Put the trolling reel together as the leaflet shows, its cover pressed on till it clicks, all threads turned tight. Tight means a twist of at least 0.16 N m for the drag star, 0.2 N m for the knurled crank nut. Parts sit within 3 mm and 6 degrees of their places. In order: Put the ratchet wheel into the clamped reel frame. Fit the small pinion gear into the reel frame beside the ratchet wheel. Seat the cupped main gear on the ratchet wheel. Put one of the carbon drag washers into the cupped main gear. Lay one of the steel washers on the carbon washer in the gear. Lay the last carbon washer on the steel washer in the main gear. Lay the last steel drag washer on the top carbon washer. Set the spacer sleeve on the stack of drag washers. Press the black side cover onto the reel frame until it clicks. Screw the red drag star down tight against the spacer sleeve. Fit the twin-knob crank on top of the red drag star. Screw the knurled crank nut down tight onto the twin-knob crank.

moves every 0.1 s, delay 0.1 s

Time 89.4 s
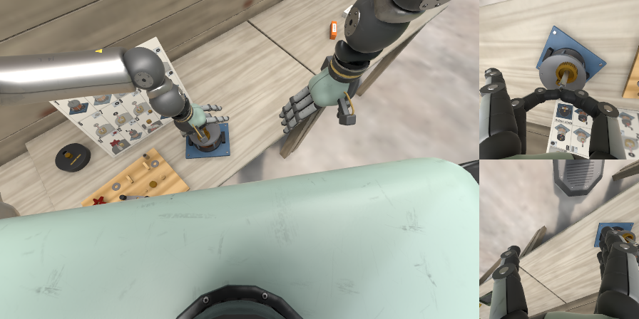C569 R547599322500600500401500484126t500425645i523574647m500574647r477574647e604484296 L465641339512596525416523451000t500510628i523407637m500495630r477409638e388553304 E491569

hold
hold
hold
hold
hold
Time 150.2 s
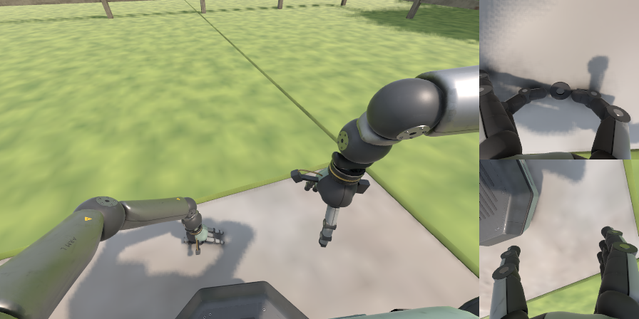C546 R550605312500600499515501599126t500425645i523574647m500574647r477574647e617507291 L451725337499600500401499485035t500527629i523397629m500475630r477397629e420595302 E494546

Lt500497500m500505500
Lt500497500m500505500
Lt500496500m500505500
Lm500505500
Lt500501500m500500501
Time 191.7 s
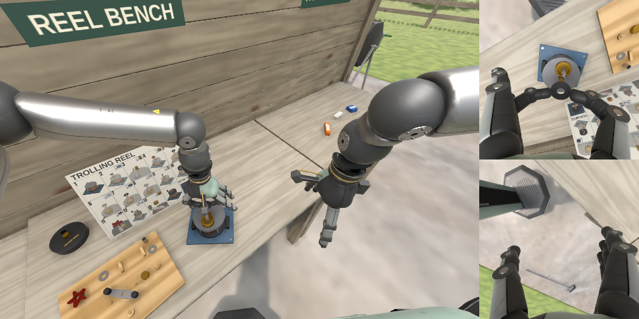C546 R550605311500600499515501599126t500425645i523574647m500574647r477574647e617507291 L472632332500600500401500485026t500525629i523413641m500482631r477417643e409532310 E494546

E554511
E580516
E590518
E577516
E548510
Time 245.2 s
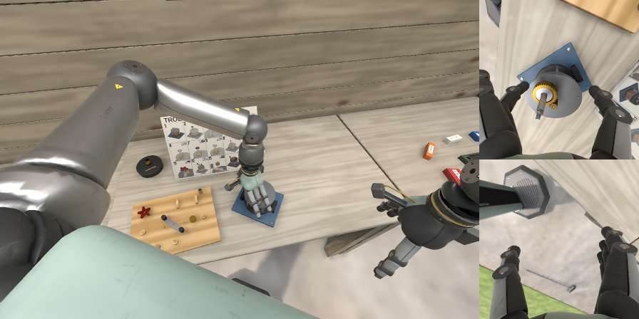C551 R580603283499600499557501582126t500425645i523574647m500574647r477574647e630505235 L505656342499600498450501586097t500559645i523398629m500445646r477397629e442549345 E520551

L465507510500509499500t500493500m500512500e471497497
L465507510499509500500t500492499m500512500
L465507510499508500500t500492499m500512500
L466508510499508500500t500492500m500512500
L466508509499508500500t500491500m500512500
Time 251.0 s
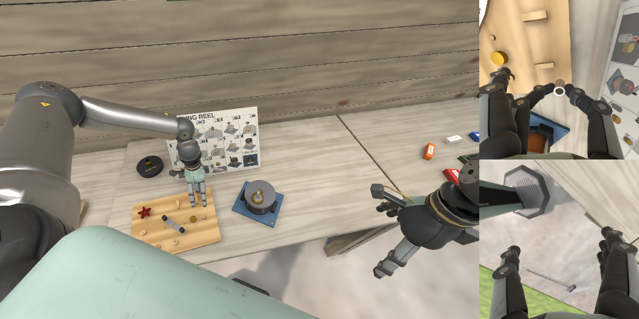C551 R580603283500600499557501582126t500425645i523574647m500574647r477574647e631505235 L456668356500600496492504600012t500516645i523420644m500487647r477414642e403554333 E520551

L536453488500507500500e517478509
L544460485499508500500e527483513
L549466484499509500500e534486515
L551472483500509500500e542488515
L553475483500510500500e546486515
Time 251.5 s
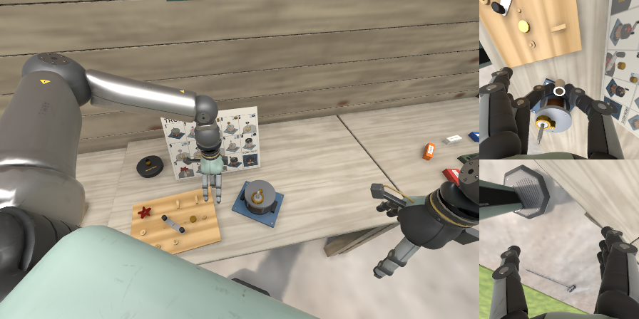C551 R580603283500600499557501582126t500425645i523574647m500574647r477574647e631505235 L478646349499600496506504600012t500516645i523421645m500487647r477414642e412543338 E520551

L553480482500510500500
L553485483500510500500
L546491484499508500500e548492505
L541492486500507499500e544485501
L531496489500506499500e534491500
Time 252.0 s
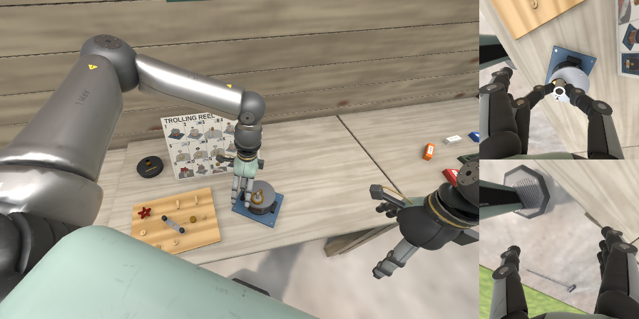C551 R580603283500600499557501582126t500425645i523574647m500574647r477574647e630505236 L505638341498600496523504597012t500516645i523421645m500487647r477414642e438537344 E520551

L524499491500505499500e526498500
L514503494500503500500
L507504497500502500500
L502502499500501499500
hold
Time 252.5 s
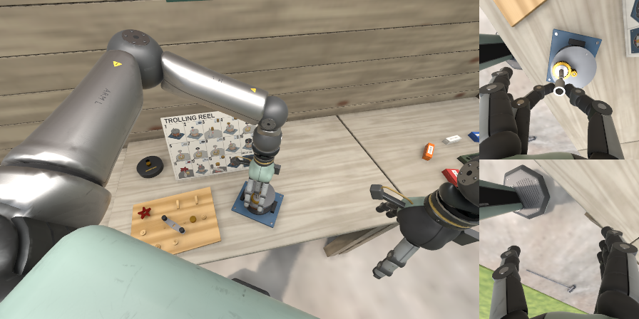C551 R580604283499600499557501582126t500425645i523574647m500574647r477574647e630505236 L515639338498600496530504595012t500516645i523421645m500487647r477414642e450536344 E520551

hold
hold
hold
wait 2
L498500499
hold
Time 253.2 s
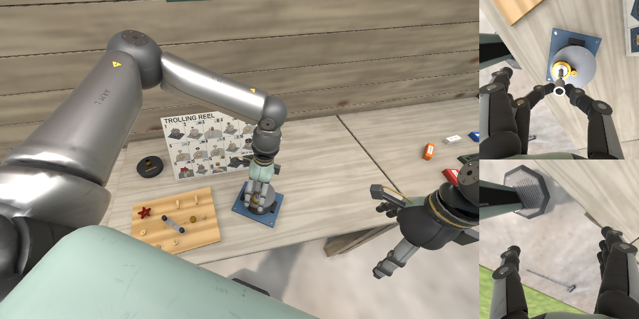C551 R580604283499600499557501582126t500425645i523574647m500574647r477574647e630505236 L515639338499600496530504595012t500516645i523421645m500487647r477414642e450536344 E520551

hold
L498499500
hold
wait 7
L499500499
L500502499499500501500
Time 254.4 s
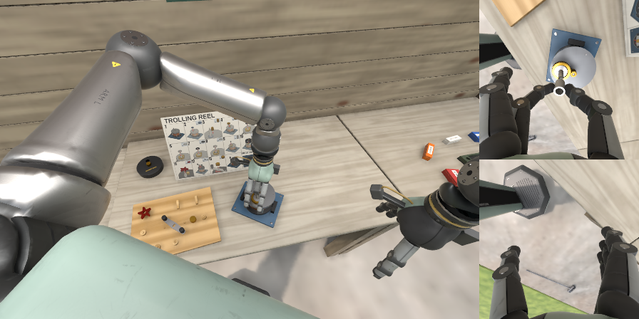C551 R580604283499600499557501582126t500425645i523574647m500574647r477574647e631505236 L515639338499600496530504595012t500516645i523421645m500487647r477413642e450536344 E520551

L500504500498500501500
L500505500
L499505499
L498504499
L498504499
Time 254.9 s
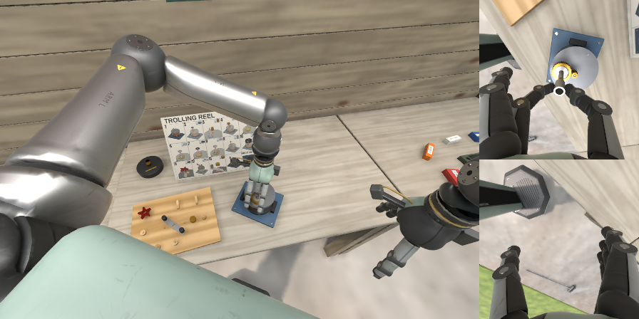C551 R580604283499600499557501582126t500425645i523574647m500574647r477574647e630505235 L515642338498600494530506595012t500516645i523421645m500487647r477413642e451538344 E520551

L499504499
L499505499
L499505500
L499505499
L499505499
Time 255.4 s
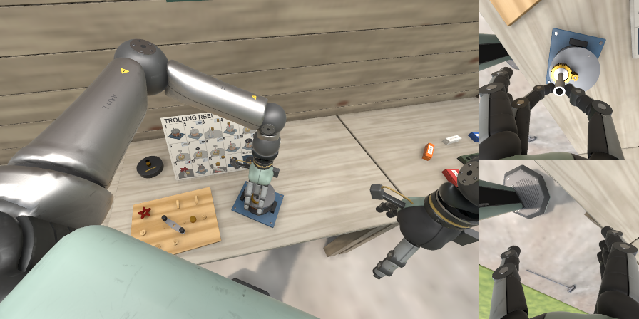C551 R580604283499600499557501582126t500425645i523574647m500574647r477574647e631505236 L515645339498600495530506595012t500516645i523421645m500487647r477413641e451539344 E520551

L499505499
L499504499
L499504499
L499505499
L499505499
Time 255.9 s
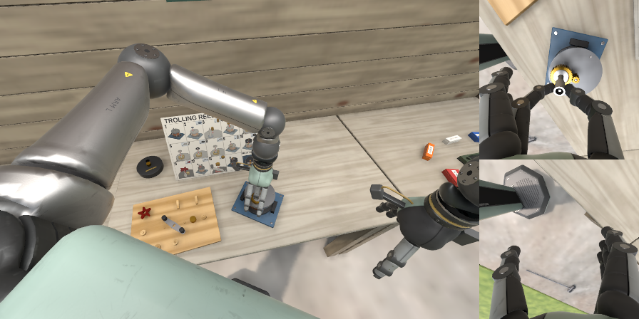C551 R580604283500600499557501582126t500425645i523574647m500574647r477574647e631505235 L515648339498600495530506595012t500516645i523421645m500487647r477413641e452541344 E520551

L499505499
L499505499
L498505499
L498504499
L499504499
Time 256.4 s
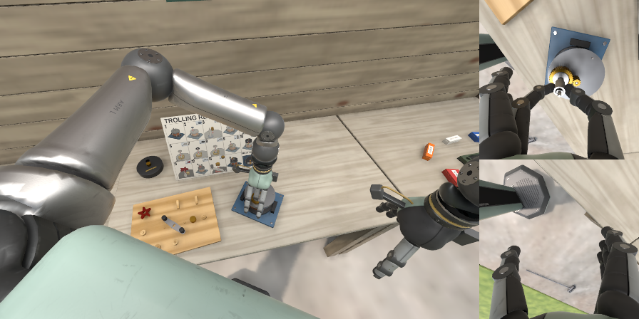C551 R580604283499600499557501582126t500425645i523574647m500574647r477574647e631505235 L515651339498600494530506595012t500516645i523421645m500487647r477413641e453543344 E520551

L499505499
L499505499
L499504499
L499503499
L499502499t500494498m500509497r500499499
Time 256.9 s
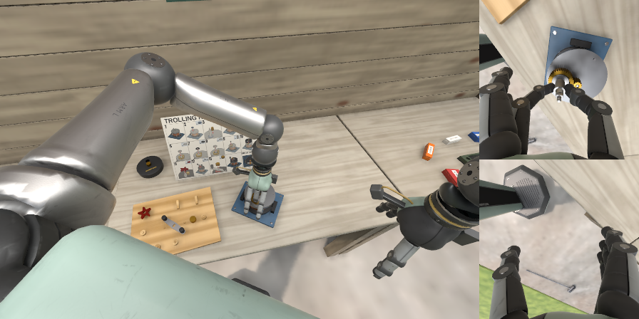C551 R580604283499600499557501582126t500425645i523574647m500574647r477574647e631505235 L515654339498600495530506595012t500516645i523421645m500487647r477413641e453545345 E520551

Lt500499500m500501500r500499500
L499500499t500501500m500499500
Lr500499499
Lt500501499m500499499
Lt500501500r500501501
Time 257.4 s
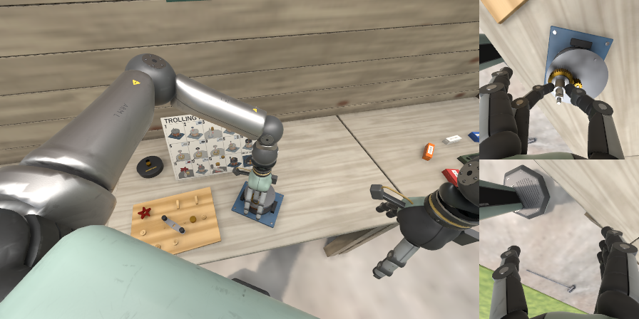C551 R580604283500600499557501582126t500425645i523574647m500574647r477574647e631505235 L515654338498600495530506595016t500518645i523421645m500485647r477414641e453546345 E520551

Lt500505500i500498499m500495500
Lt500506500i500488493m500495500r500492494
Lt500504500i500486492
Lt500501500i500486492r500487490
Lt500499500i500488492r500488491
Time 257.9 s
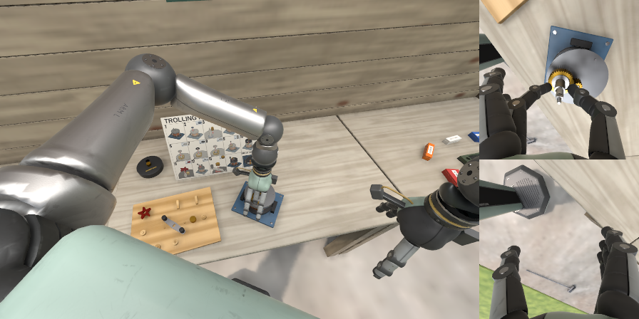C551 R580604283499600499557501582126t500425645i523574647m500574647r477574647e631505236 L515654338498600494530506595026t500523645i523410639m500480647r477410640e453546345 E520551

Li500490492
Li500494495r500496497
Lr500496497
Li500496496
L499495499t500503500m500496500
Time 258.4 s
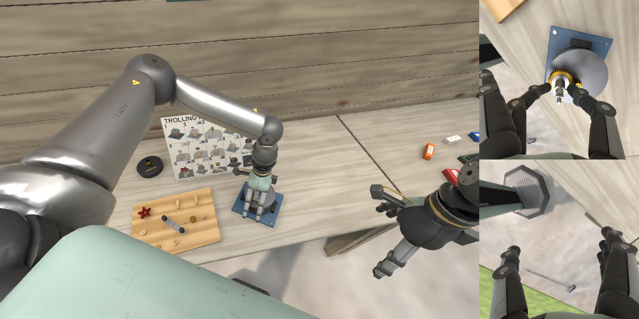C551 R580604283499600499557501582126t500425645i523574647m500574647r477574647e631505236 L515654338498600495530506595025t500522645i523399631m500480647r477400631e453546345 E520551

L499487499t500504500
L494477498
L485468495500501500500i500498498e485477499
L472464498501502500500
L456466504501503500500
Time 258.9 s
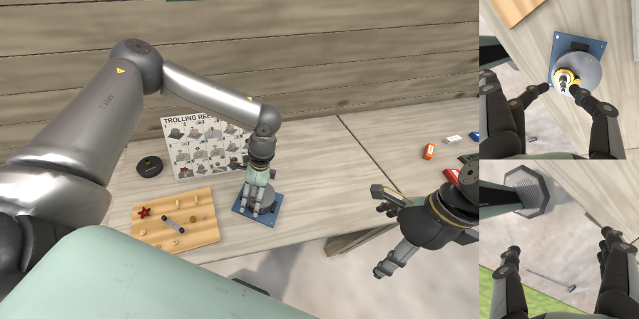C551 R580603283499600499557501582126t500425645i523574647m500574647r477574647e630505235 L511643337498600495531505595032t500526645i523402633m500476647r477398629e449539344 E520551

L444473511500504500500i500498498
L439481516500505500500
L438486519500505500500
L440490520500505500500i500498498e446494482
L441494521501505500500e449497479
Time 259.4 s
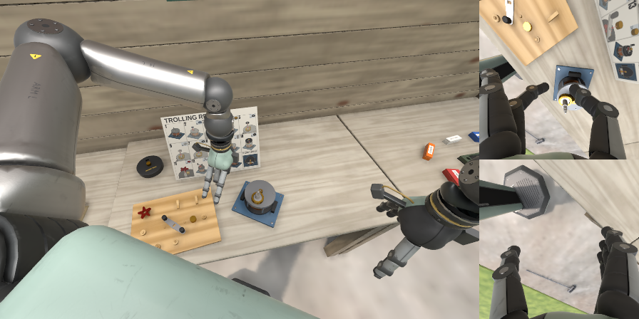C551 R580603283500600499557501582126t500425645i523574647m500574647r477574647e631505235 L482631345499600496538504592033t500526645i523404635m500476647r477398629e420531339 E520551

L441496523501505500500i500497497e452501477
L440499523501505500500i500495496e457505476
L442501524501505500500i500495496
L441504525501505501500
L441506525501505501500i500496496
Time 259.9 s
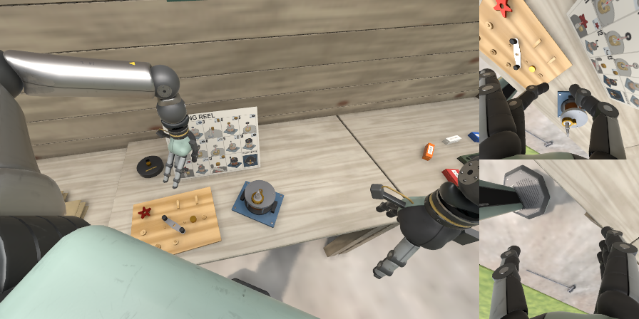C551 R580603283500600499557501582126t500425645i523574647m500574647r477574647e631505236 L449631358499600497547503588033t500526645i523402633m500476647r477398629e394532326 E520551

L443508525501505500500i500496497
L443511526501505500500e484507486
L444513526502506500500i500496496
L447515527502506500500i500498498
L447519527501505501500e499513501
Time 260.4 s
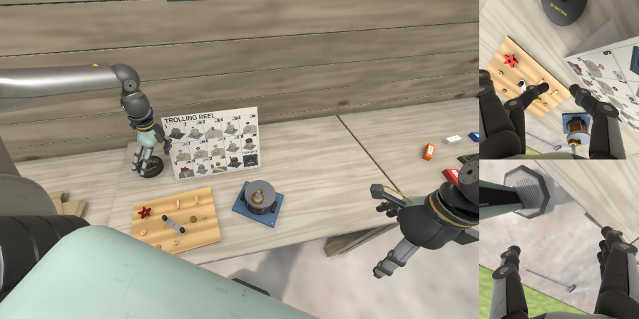C551 R580603283500600499557501582126t500425645i523574647m500574647r477574647e631505236 L419637372500600498555501583033t500526645i523398629m500476647r477398629e382537316 E520551

L449523528501505501500e503517506
L452528527501504501500e509516512
L457533527502504500500e515520516
L467535524502504500500
L477536519
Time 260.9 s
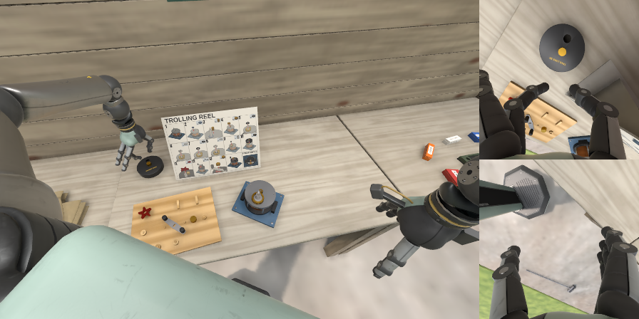C551 R580603283500600499557501582126t500425645i523574647m500574647r477574647e631505235 L392653387500600499562501579033t500526645i523397629m500476647r477398629e385546320 E520551

L486533516501502501500
L494528510
L500521506501501500500
L501514503
L501508501
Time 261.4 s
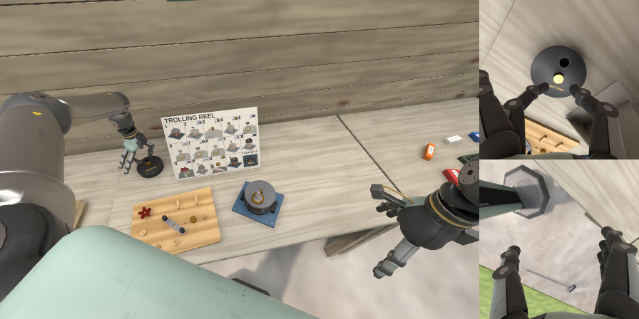C551 R580603283500600499557501582126t500425645i523574647m500574647r477574647e631505235 L386668393500600499564500577033t500526645i523397629m500476647r477398629e396557328 E520551

hold
hold
hold
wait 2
L502498498
L503497498
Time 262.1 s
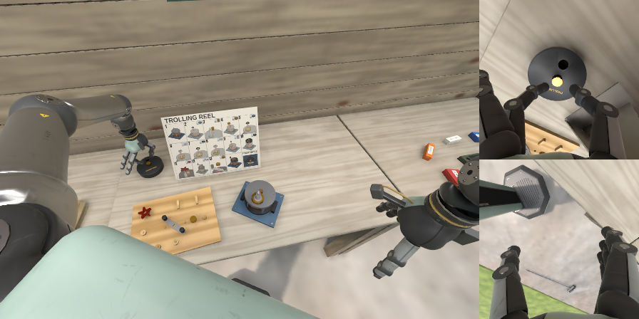C551 R580603283500600499557501582126t500425645i523574647m500574647r477574647e631505235 L386670394500600500564500577033t500526645i523397629m500476647r477398629e398559329 E520551

hold
hold
hold
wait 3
L499504497
L499509495
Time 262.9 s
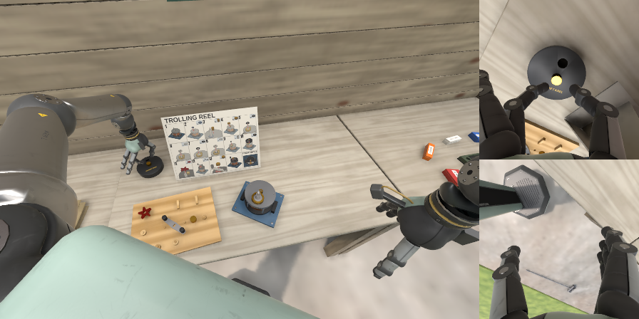C551 R580603283500600499557501582126t500425645i523574647m500574647r477574647e631505235 L386670394500600500564500577033t500526645i523397629m500476647r477398629e398559329 E520551

L499513496
L499514497t500498500m500502500
L500511497t500495500m500505500
L501507498
Lt500495500m500505500
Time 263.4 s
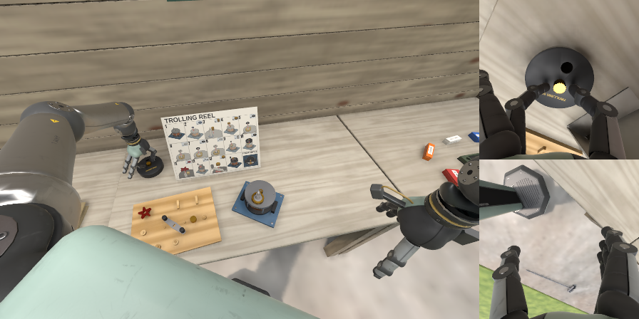C551 R580603283500600499557501582126t500425645i523574647m500574647r477574647e631505235 L386677393500600500564500577028t500524645i523397629m500478647r477398629e399563330 E520551

Lt500495500m500505500
L500499498t500495500m500505500
Lt500495500m500505500
Lt500499500m500505500
Lt500495498i500501501m500507497
Lt500487495i500506505m500519492r500505504
Lt500480491m500528485r500506505
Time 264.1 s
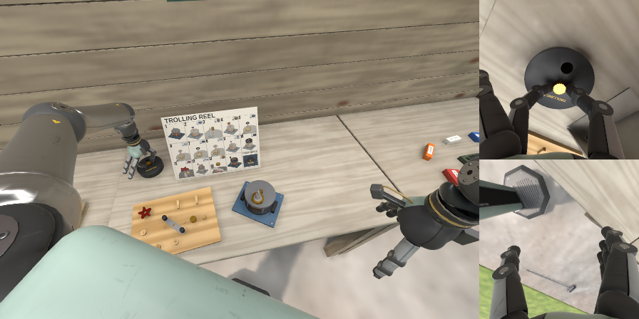C551 R580603283500600499557501582126t500425645i523574647m500574647r477574647e631505236 L386677393500600500564500577018t500519645i523397629m500484647r477398629e400564330 E520551

Lt500479490i500506505m500530484r500506505
Li500506505m500531484r500506505
Li500506505r500506505
Lt500480491i500507505r500507505
L501497498i500507504m500530484r500507504
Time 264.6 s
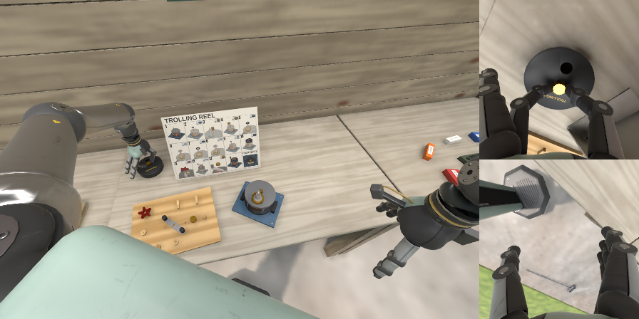C551 R580603283500600499557501582126t500425645i523574647m500574647r477574647e631505235 L386677393500600500564500577014t500517644i523406636m500485646r477406636e400564330 E520551

L501490499
L500481499i500506504r500505503
L500471498i500507504r500507504
L500463496
L501459489500499500500i500503501
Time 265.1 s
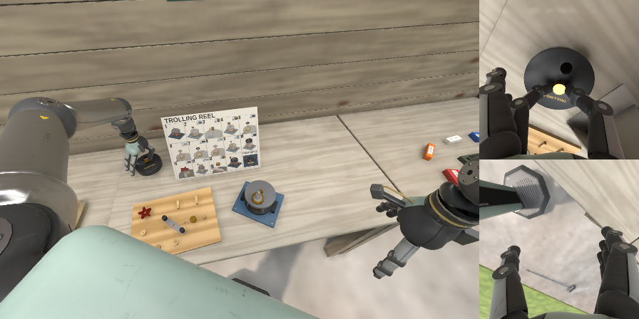C551 R580603283500600499557501582126t500425645i523574647m500574647r477574647e631505235 L386671393500600500564500577014t500517644i523415642m500485646r477415642e396559328 E520551

L502458481500496500500i500502501r500503501
L510456473500492500500i500503501
L520454468500488500500
L530457465499484500500r500502501
L537463466499480500500
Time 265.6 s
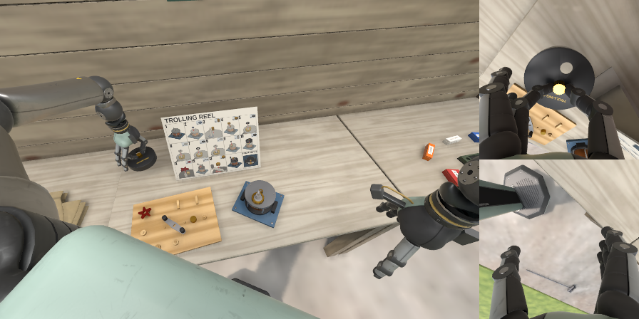C551 R580603283500600499557501582126t500425645i523574647m500574647r477574647e631505235 L390648382500600501555500584014t500517644i523421645m500485646r477420644e380547315 E520551

L544468468499478500500
L548473470499477500500
L551478471499475499500
L554481471499474499500
L555484472499474499500e510489513
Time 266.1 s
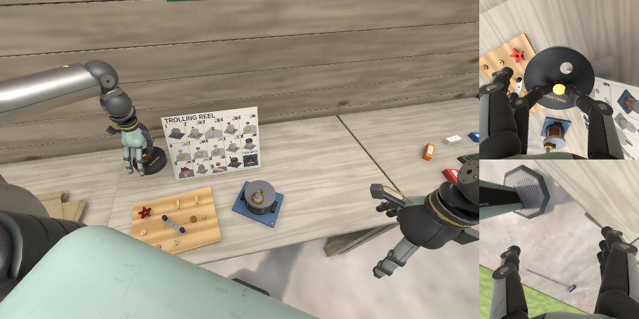C551 R580603283500600499557501582126t500425645i523574647m500574647r477574647e631505236 L413632366499600501517499599014t500517644i523422645m500485646r477422645e374545307 E520551

L557486473499474500500e517485521
L558489475499473500500e522479525
L559492475499473499500e530475528
L559493477499473499500e534475529
L559494478499473499500e540475530
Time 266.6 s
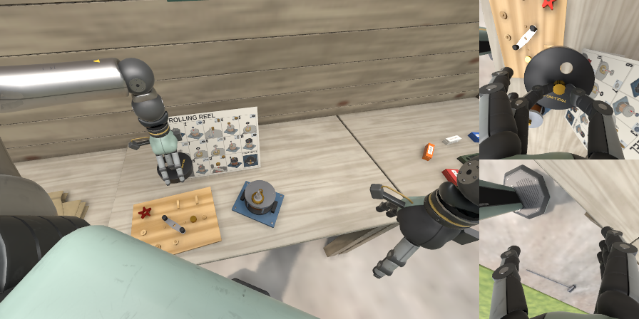C551 R580603283500600499557501582126t500425645i523574647m500574647r477574647e631505236 L443625353499600501468499595014t500517644i523422645m500485646r477422645e384536318 E520551

L559497479500473500500e548480532
L559499481500473500500e550488531
L561502482500473499500e554493529
L561504485500473499500e557498526
L560506487500473499500e559502522
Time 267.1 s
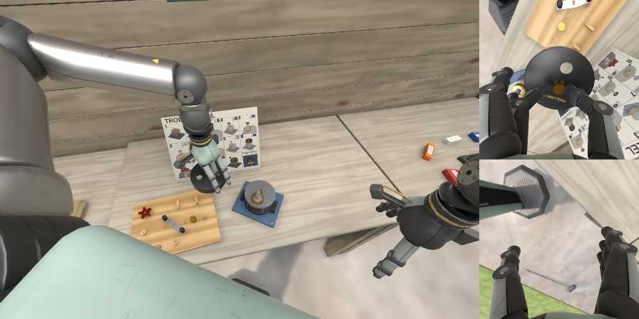C551 R580604283500600499557501582126t500425645i523574647m500574647r477574647e631505236 L475625344498600501427498568014t500517644i523422645m500485646r477422645e409527334 E520551

L559509490500474499500e561504517
L557513493500475499500
L554516497500478499500
L545518503500482499500
L535520508501486499500
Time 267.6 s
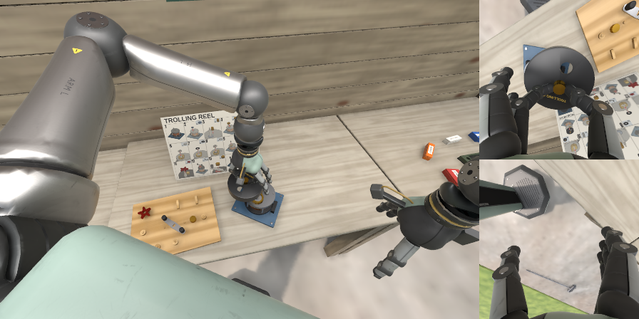C551 R580603283500600499557501582126t500425645i523574647m500574647r477574647e630505236 L506631340498600500404498528014t500517644i523422645m500485646r477422645e440530343 E520551

L522519511501491500500
L513516511500495500500
L507511509
L502507505
L500502502501500499500
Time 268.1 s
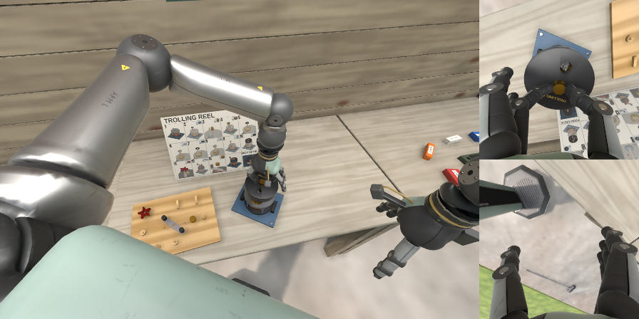C551 R580603283500600499557501582126t500425645i523574647m500574647r477574647e630505235 L519640345498600500401498512014t500517644i523422645m500485646r477422645e454538344 E520551

L499500500
hold
hold
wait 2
L498499500
L497500500
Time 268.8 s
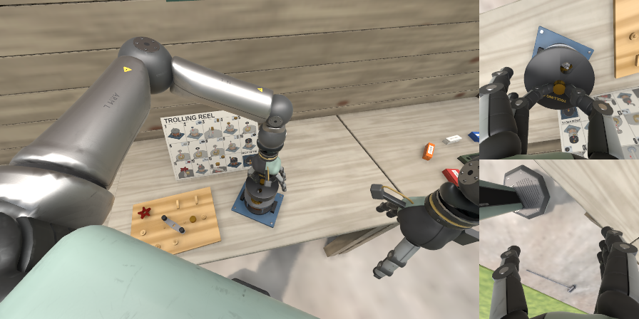C551 R580603283499600499557501582126t500425645i523574647m500574647r477574647e630505235 L519641346499600500401498512014t500517644i523422645m500485646r477422645e454538344 E520551

hold
L498499499
hold
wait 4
L498500499
L498502500500501499500
